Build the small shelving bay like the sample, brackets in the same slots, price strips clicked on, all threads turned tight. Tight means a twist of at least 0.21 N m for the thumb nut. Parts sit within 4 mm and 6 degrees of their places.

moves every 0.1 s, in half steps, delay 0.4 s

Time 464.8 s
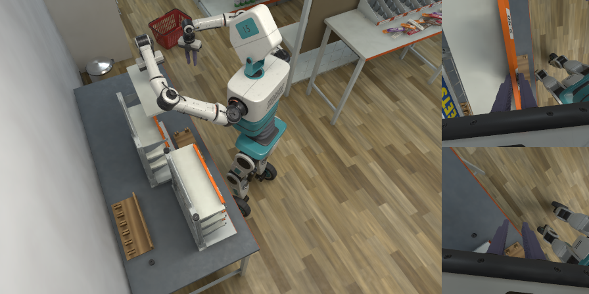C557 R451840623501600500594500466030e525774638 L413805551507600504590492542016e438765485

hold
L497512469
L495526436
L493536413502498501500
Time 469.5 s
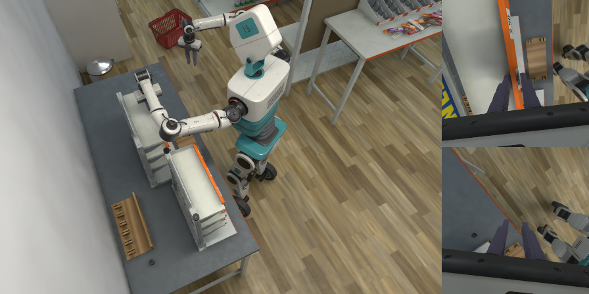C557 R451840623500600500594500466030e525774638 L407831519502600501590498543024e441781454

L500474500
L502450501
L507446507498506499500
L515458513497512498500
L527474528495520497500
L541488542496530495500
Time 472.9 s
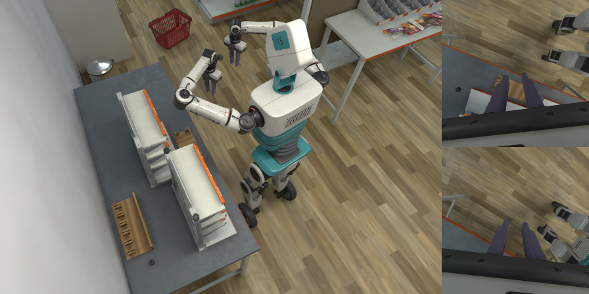C557 R522840621500600500576500435030e591774612 L485841564500600500582500443030e452776495

L494502501 B490500488
R494502501 B497500497
B495500498
B488500494
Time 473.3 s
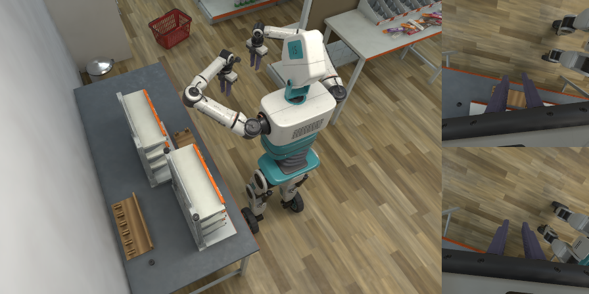C557 R547840614500600500566500425030e618774592 L503840562500600500573500432030e463776499

B481500491
B475500488
B469500485
B464501483
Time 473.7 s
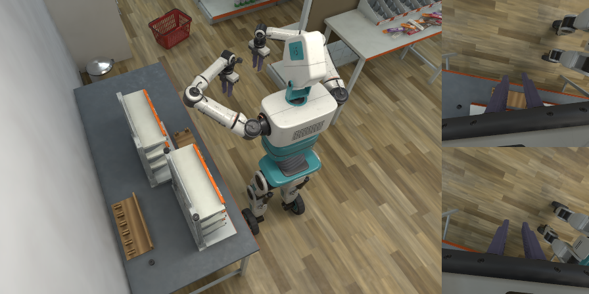C557 R551841612501600500564499423030e622774588 L505841561500600500572500430030e464776498

B460501481
R501498498 B456501478
B451501476
B447501474
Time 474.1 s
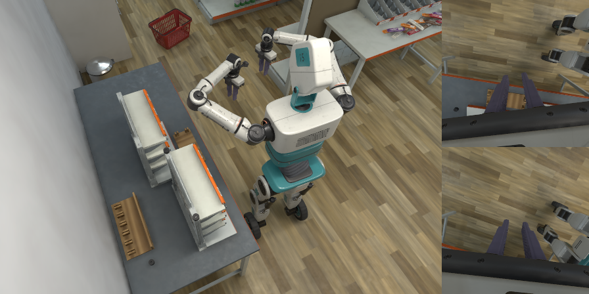C557 R561841602501600500561499421030e630774577 L513841554500600500569500427030e469776493

L501498498 B443501472
R501500498 B439502470
B436502469
B434502468
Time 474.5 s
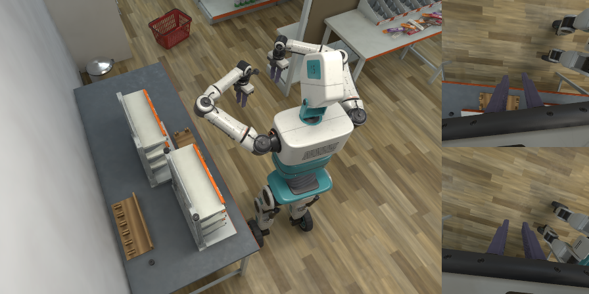C557 R577841585501600500555499417030e643774557 L526841540500600500563500423030e477776483

B432502467
B430502465
B429503465
B428503465
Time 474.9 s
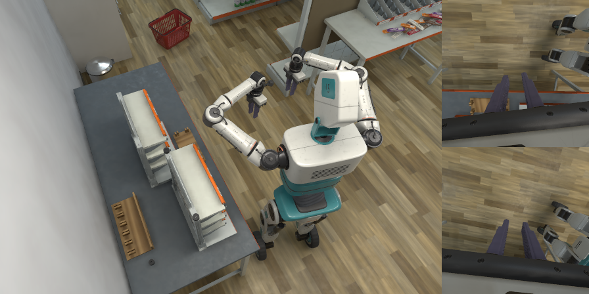C557 R597840561500600500547500412030e660774527 L542841520500600500556500417030e488776469

B428502465
B428502464
B428502464
B428503465
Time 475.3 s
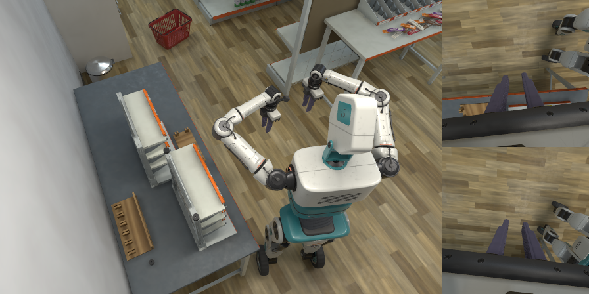C557 R617840530500600500538500407030e675774491 L557840496500600500547500412030e498776451

B430502466
B432502467
B435502468
B437502469
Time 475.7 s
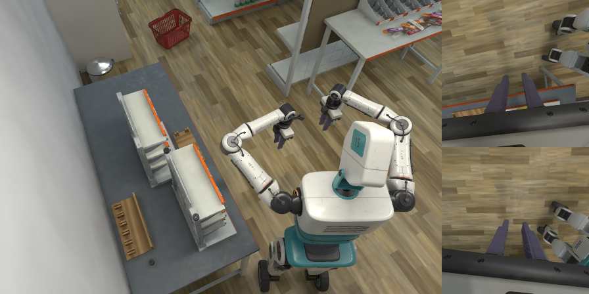C557 R633841498500600500527500404030e687774452 L571841470500600500537500407030e507776432

B440502471
B444501473
B448501474
B452501476
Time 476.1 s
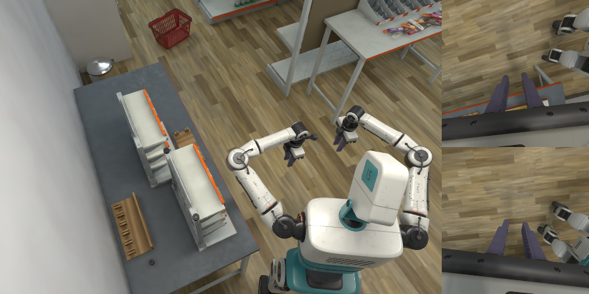C557 R645840465500600500517500402030e694774414 L580840444500600500527500404030e513776412

B456501478
B461501481
B466501484
R498500503 L499502502 B472500486
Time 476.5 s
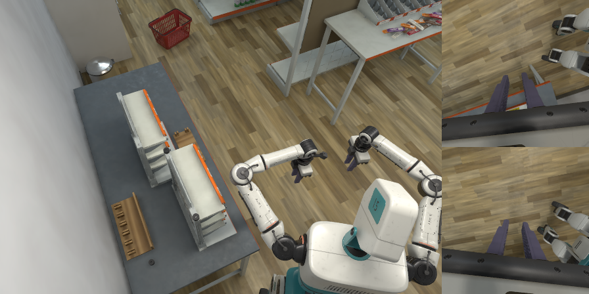C557 R653840438500600500509500400030e697774382 L586840423500600500519500402030e516776396

B477500488
B482500491
R500502500 B488500494
B494500497
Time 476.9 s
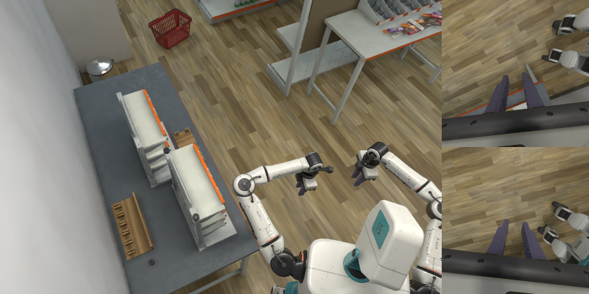C557 R656840421500600500504500400030e697774359 L589840409500600500514500401030e518776384

B498500503
B500500514
B501500527
R497500501 B500500540
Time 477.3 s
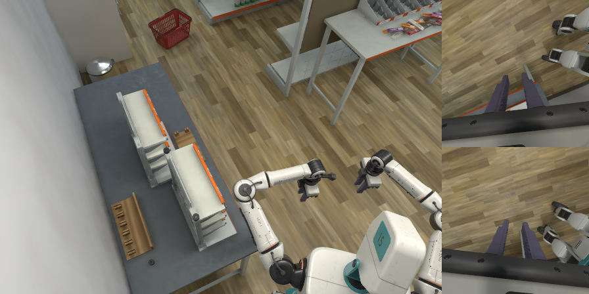C557 R657840411500600500501500400030e697774349 L590840401500600500511500401030e518776379

L497500501 B499500552
R497500501 L497500498501498498500 B499500562
B500500568
B500500572
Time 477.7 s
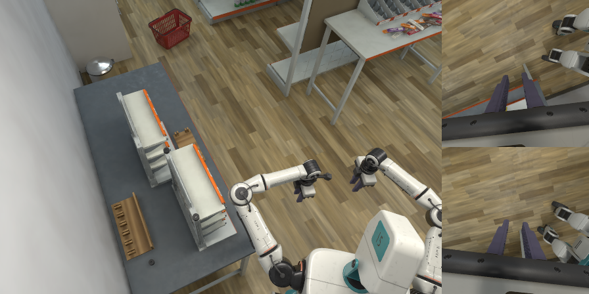C557 R650840414500600500507500400030e694774352 L583841400500600500517500401030e515776375

R500500500 B500500573
B500500570
B500500565
B500500557
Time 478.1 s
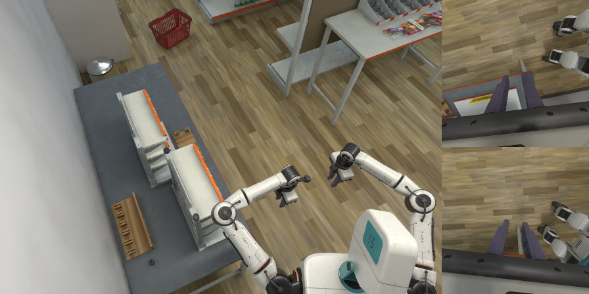C557 R624840420501600500526499403030e680774367 L561841393501600500536500407030e499776356

B500500547
B500500535
R502500501 L502500501 B500500522
B502500508
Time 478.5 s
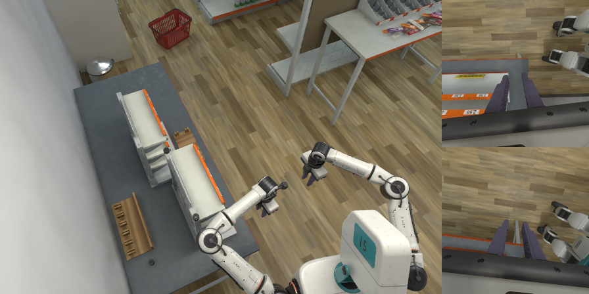C557 R595840421501600500546499411030e661774381 L540841381501600501555500416030e486776331

R504500501 L503500502 B511500500
B526500499
L498502506 B540500500
B547500500
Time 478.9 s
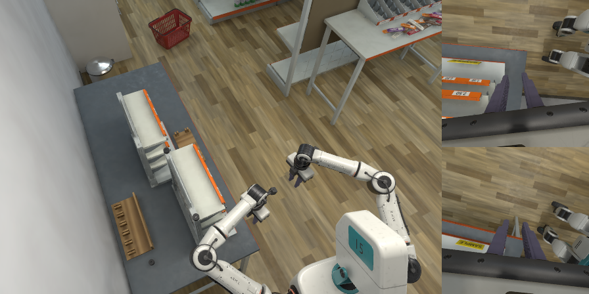C557 R583840419501600500553499416030e650774386 L531841375501600501562500422030e482776317

B545500500
B535500500
B519500500
hold
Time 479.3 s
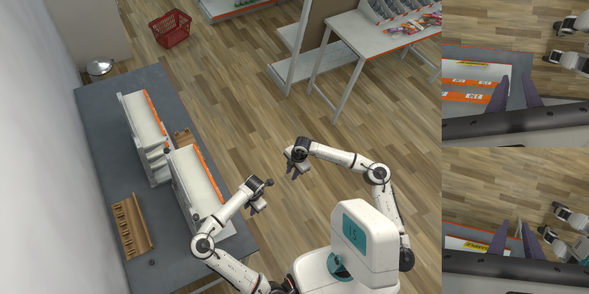C557 R580840432501600500554500416030e648774396 L528841387500600501562500422030e479776327

hold
hold
hold
hold
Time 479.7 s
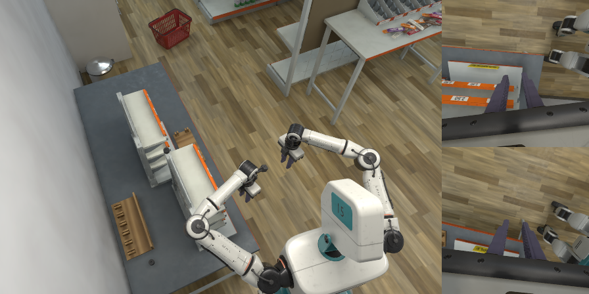C557 R576841445501600499553499415030e643774411 L524841401500600500562500422030e475776343

hold
hold
hold
L497498501500498500500
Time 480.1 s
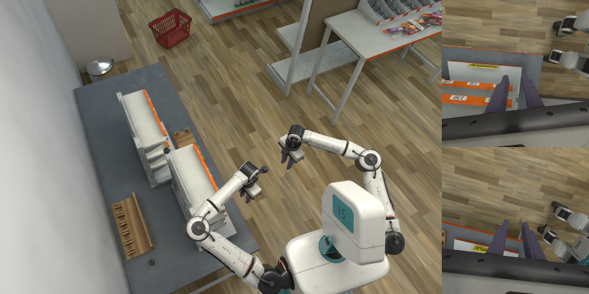C557 R576841443501600500554500416030e643774410 L524841399500600500562500422030e475776342

L484488499502488501500
L467474495502478501500
L453450495504468501500
L446426498506462502500
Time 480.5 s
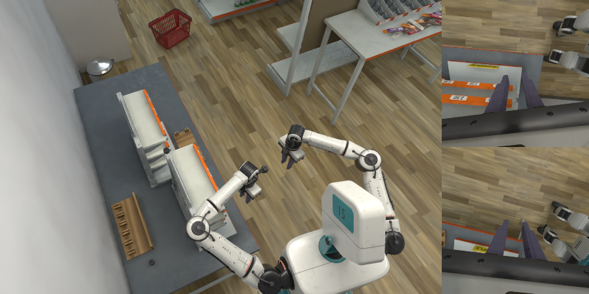C557 R576840443501600500553500416030e643774410 L524841399500600500563500422030e475776342

L443414498506460502500
L440412496506458502504
L436416491506456502500e499472466
L433420489506452502507
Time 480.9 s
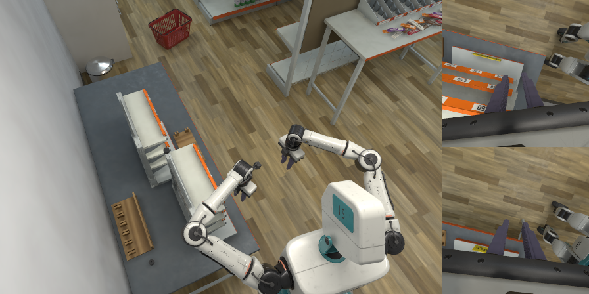C557 R576840443501600500553500416030e643774410 L516832399500600503576502435030e473775337

L429426484507448500500
L424432478508444498503
L419446474507440497500e497482455
L419460470507440497500e497484455
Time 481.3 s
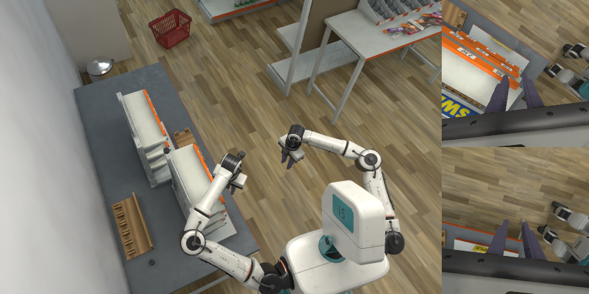C557 R576840443501600500553500416030e643774410 L503813397497600508593505464035e472769329

L421474466507440497500
L421488464506438494505
L419504463504438493500
L420516461504438493500
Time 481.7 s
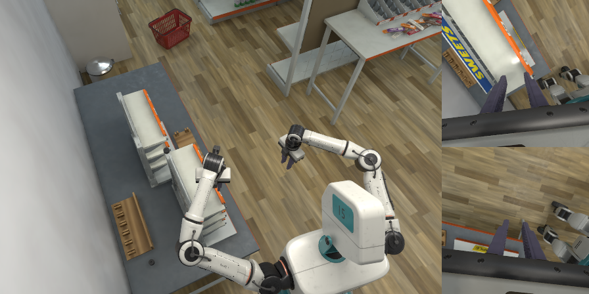C557 R576840443501600500553500416030e643774410 L485800392495599511600504508040e471766321

L424530459503438495500
L427540458503440495500
L427552458503440492500
L430562458503440492500
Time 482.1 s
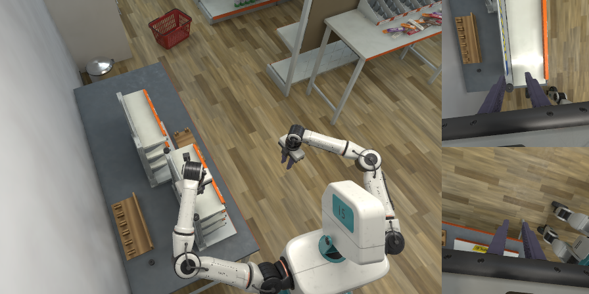C557 R576840443501600500553500416030e643774410 L468798384494599513585498552045e468769312

L433570460502442494500
L437574460500444493500
L441578463500448493500
L444582465500450493500
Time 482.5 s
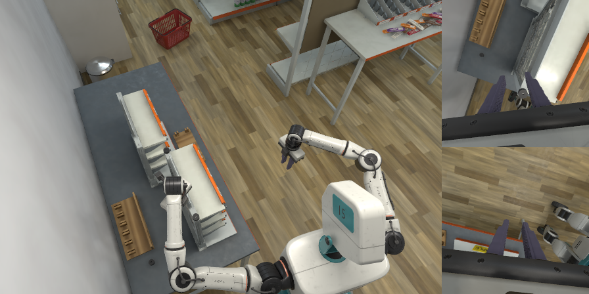C557 R576840443500600500553500416030e643774410 L452808375494599513552492585045e464778303

L447586467499452494500
L451588469499454494500
L455588470499454494500
L457590471498456496500
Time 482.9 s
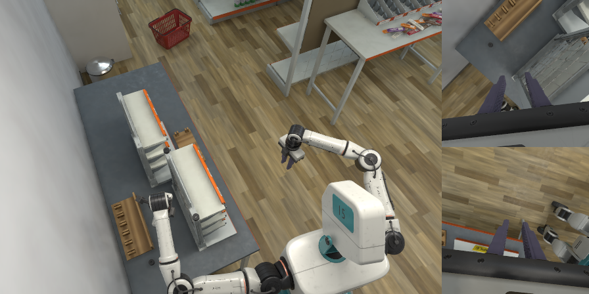C557 R576840443500600500553500416030e643774410 L438825366495599511512489599045e462789295

L457592474498458496500
L461594476499460497500
L463596475499462497500
L465596477498462496500
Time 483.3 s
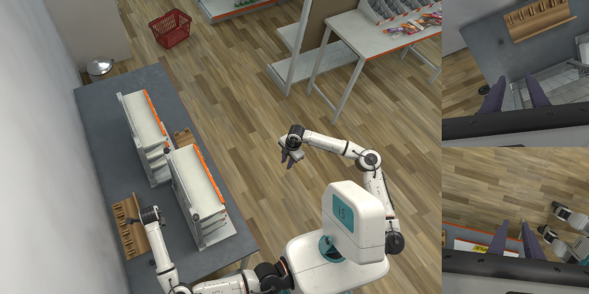C557 R576840443501600500553500416030e643774410 L427844359496600509476491597045e462797289

L466596479498462496500
L468596483497464498500
L471598483497466498500
L472600484498466499500
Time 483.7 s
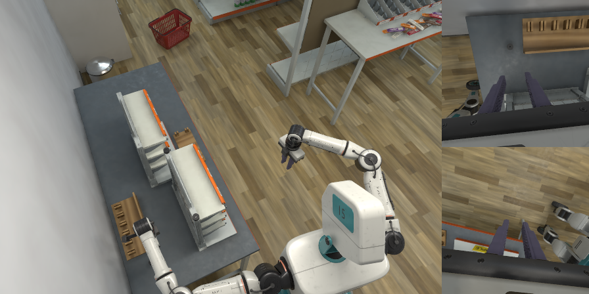C557 R576840443501600500553500416030e643774410 L419866354497600506447493585045e462801287

Re500502500 L474600485498466499500e495518547
L476598489498468499500
L482594490498472499500
L486582493498478499500
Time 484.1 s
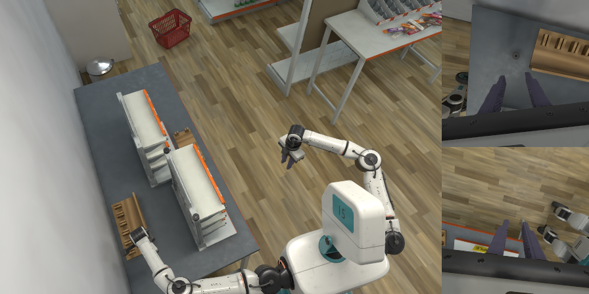C557 R576840443501600500553500416030e643774410 L412888350499600503426497567045e461800293

L491564496498484499500
L496544499500488500500
L498522499
L498506499499498502500
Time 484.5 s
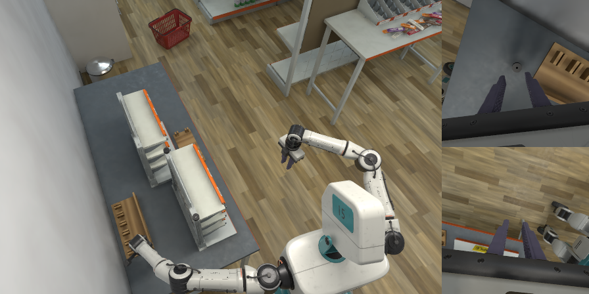C557 R576840443501600500554500416030e643774410 L407909347500600501412500548045e461805306

hold
hold
L498524499
L496548499502500501500
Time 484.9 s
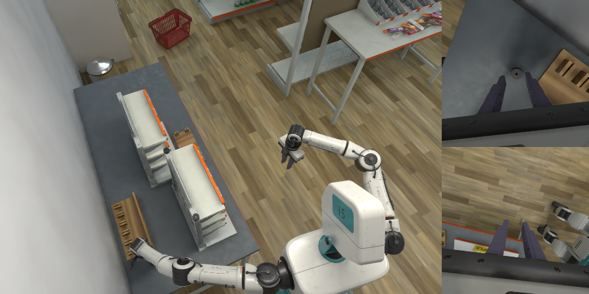C557 R576840443501600500553500415030e643774410 L406917347500600500409500542045e462812313

L496548502
L499534502
L500516500
L500504500
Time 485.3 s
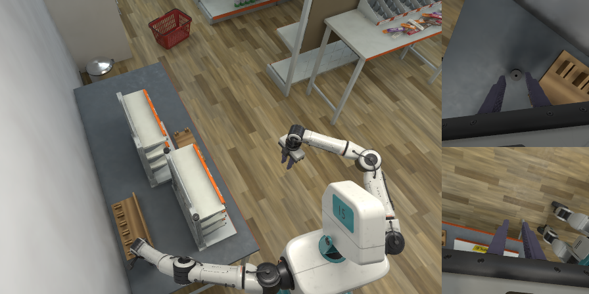C557 R576840443501600500553500415030e643774410 L406920347500600500409500541045e462814314

hold
L500500500500500500460
L498500499500500500460
L500500500500502500460
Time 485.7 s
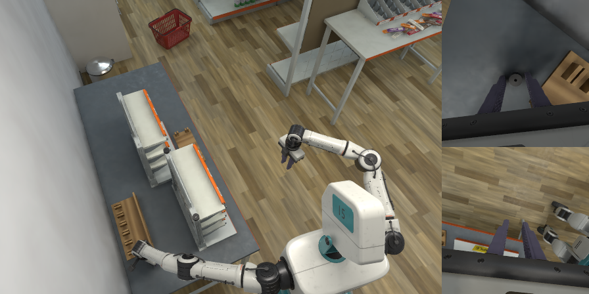C557 R576840443501600500553500416030e643774410 L405927347500600501409499541045e465821319

L500500500500500500468
L500500500
hold
hold
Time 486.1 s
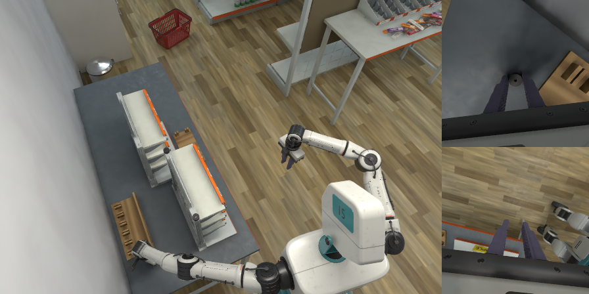C557 R576840443501600500553500416030e643774410 L405927347500600501409499541029e465821319

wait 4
R521508495 L500478500
R541516489500502500500 L503452499500502500500
R559522484500506500500 L506426499500506500500
R566526481500508500500 L507412500501514498500
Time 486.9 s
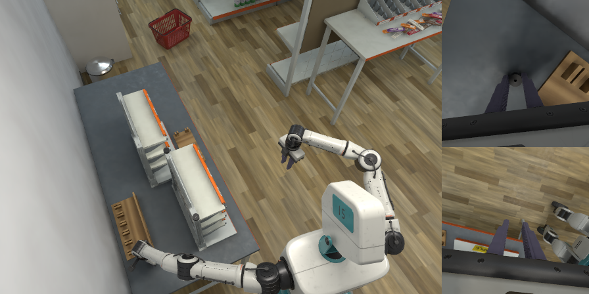C557 R576840443501600500553500416030e643774410 L405927347500600501409499541029e465821319

R570528482500510500500 L510402499499520497500
R570528482500514500500 L514396500499524497500
R570528482500518500500 L521394502501530498500
R571528480499518502500 L525396505501536498500
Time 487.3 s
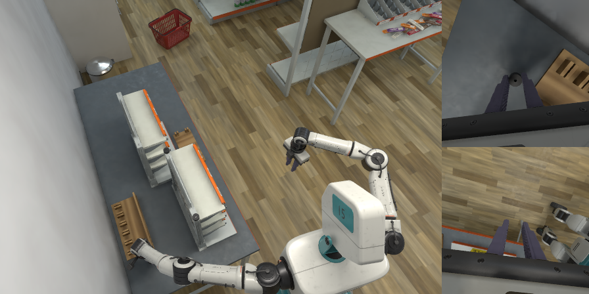C557 R584844441501600500552500414030e652774411 L406917347499600501410499543029e462812312

R571528480497514501500 L530398506498540499500
R570528482498512499500 L533398508498544499500
R570530482498510499500 L538400511499546497500
R568530481500506500500e563510475 L543402512499548497500
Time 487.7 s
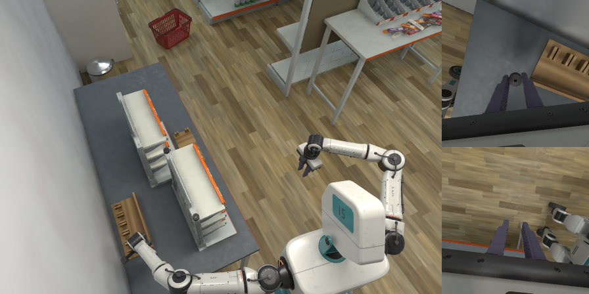C557 R599850437500600501542501409030e669775410 L409895347500600501420499559029e461802298

R571528480500504500500 L546404514499552497500
R570528482500504500500 L549408516499554497500
R570528482498504499500 L553410519499554497500
R571528480 L556412521501556496500
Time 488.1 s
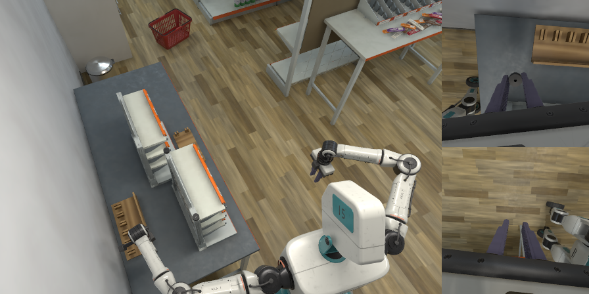C557 R615856433500600500533500406030e685779406 L416872349501600501443499582029e462801289

R571528480501502498500 L559414523501558496500
R568528481 L561418524501556498500
R556524485498502499500 L555432522501548498500
R547518488 L545448518501540498500e500478517
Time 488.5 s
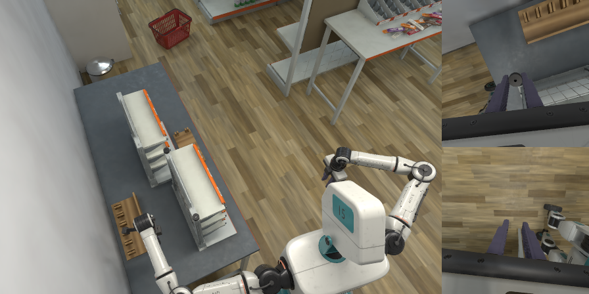C557 R630863429499600500530500405030e699783399 L427851352502600501480499598029e462800288

R541516489 L541456518501536498500e502470511
R548520486 L548448522502542497500e504458512
R558524486 L561438527502552497500e507442519
R558524486500502500500 L573432532503558499500e510438521
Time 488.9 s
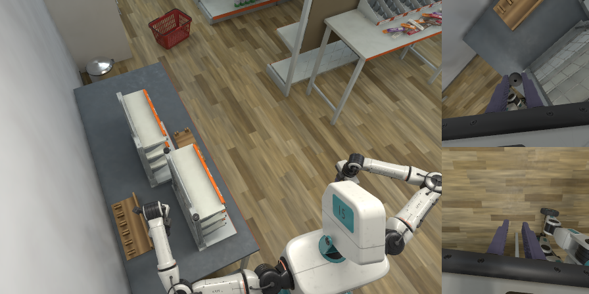C557 R645868425499600500529500404030e711788390 L439833357503600501521499598029e462796292

R551520486 L578432535503562499500e512440525
R539516488 L581438537504562498500
R529512493 L581444540504562498500
R518508495 L583450541503562499500
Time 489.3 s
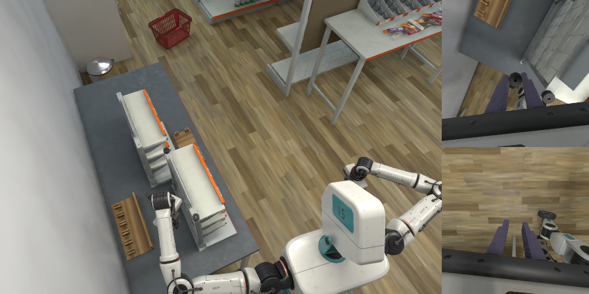C557 R654872422500600500529500404030e718793381 L449824361505600501548497588029e462787296

L586454544503564499500e524446540
L588462545504564498500e527446542
L587466546506562499500e528454545
L590474546504562501500
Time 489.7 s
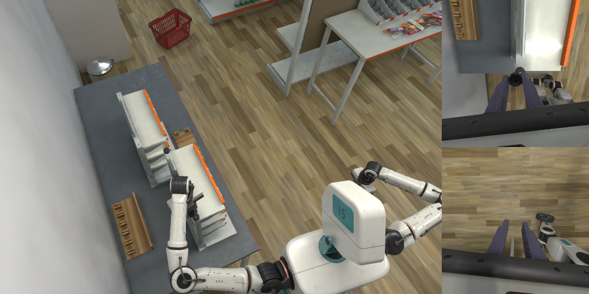C557 R665877419500600500528500404030e723798373 L468808370505600500586495551029e465775303

L591480547504562501500
L593488548503562499500
L594496546503562499500
L592506545503562502500e537478556
